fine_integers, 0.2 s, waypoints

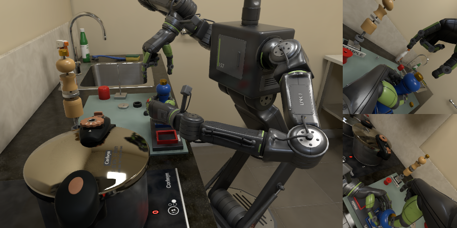R 420 29 231, 1 -3 -100, 100 5 1, 52, tips 15 0 124, 15 91 125, 6 43 74, -10 40 66, -21 39 59. L 394 13 126, -52 -85 -8, -85 52 -1, 31, tips 15 -22 125, 21 -68 126, 4 -69 126, -12 -72 122, -27 -68 109. Base. Camera 747 791 487, -40 -80 -44, -89 45 0
41994,2939,23146,21426,22613,-192,5186,1530,6,12435,1548,9069,12520,643,4316,7420,-979,4000,6564,-2144,3899,5935,39400,1321,12602,8329,-14977,7822,3113,1536,-2225,12453,2058,-6767,12589,407,-6910,12608,-1177,-7173,12175,-2745,-6802,10942,0,0,0

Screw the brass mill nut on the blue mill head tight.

42003,2986,23092,21405,22611,-163,3643,1530,1206,12535,1546,7947,12556,643,4316,7320,-980,4004,6513,-2123,3908,5931,39293,1329,12629,8443,-14913,7758,7147,1535,-324,12441,2089,-9473,12486,403,-9201,12513,-1179,-9044,12170,-2838,-9453,10740,15,18,5
